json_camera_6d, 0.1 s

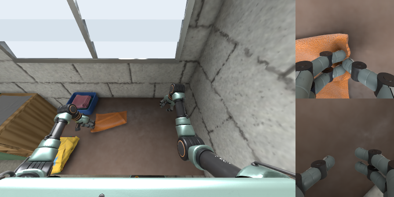R 138 73 786, -17 55 82, -69 -66 30, 29, tips 0 -24 146, 12 23 147, -12 23 147. L -435 216 763, 17 62 76, -98 16 9, 0, tips 0 5 142, 12 -6 145, -12 -5 144. Base. Head 0 50. Camera 768, 0 -64 -77
{"right": {"position": [0.138, 0.073, 0.786], "rotation": [-0.702, 0.514, -0.493, -0.691, -0.659, 0.297], "gripper": 0.029, "thumb": [0.000, -0.024, 0.146], "index": [0.012, 0.023, 0.147], "middle": [-0.012, 0.023, 0.147]}, "left": {"position": [-0.435, 0.216, 0.763], "rotation": [0.067, 0.765, -0.640, -0.982, 0.163, 0.091], "gripper": 0.000, "thumb": [0.000, 0.005, 0.142], "index": [0.012, -0.006, 0.145], "middle": [-0.012, -0.005, 0.144]}, "base": [0.000, 0.000, 0.000], "head": [0.001, 0.874]}

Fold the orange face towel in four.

{"right": {"position": [0.138, 0.074, 0.786], "rotation": [-0.702, 0.514, -0.493, -0.691, -0.659, 0.297], "gripper": 0.030, "thumb": [0.000, -0.024, 0.146], "index": [0.012, 0.023, 0.147], "middle": [-0.012, 0.023, 0.146]}, "left": {"position": [-0.434, 0.213, 0.763], "rotation": [0.068, 0.765, -0.640, -0.982, 0.163, 0.091], "gripper": 0.000, "thumb": [0.000, -0.018, 0.127], "index": [0.012, 0.013, 0.135], "middle": [-0.012, 0.013, 0.134]}, "base": [0.000, 0.000, 0.000], "head": [0.001, 0.872]}
